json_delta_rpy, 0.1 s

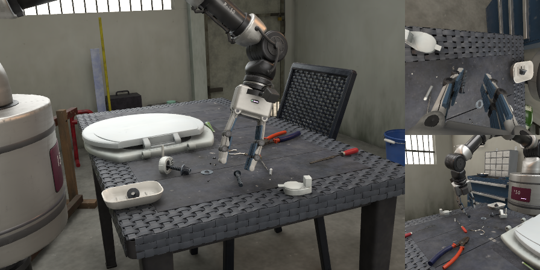R 541 -90 60, -39 -18 -90, -89 32 33, 49. Camera 175 -869 356, 33 90 -27, 93 -36 -5

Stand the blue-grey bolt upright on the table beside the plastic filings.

{"arm": {"position": {"x": -0.1, "y": -0.3, "z": 1.0}, "rotation": {"roll": 5.1, "pitch": -0.8, "yaw": -0.4}}}
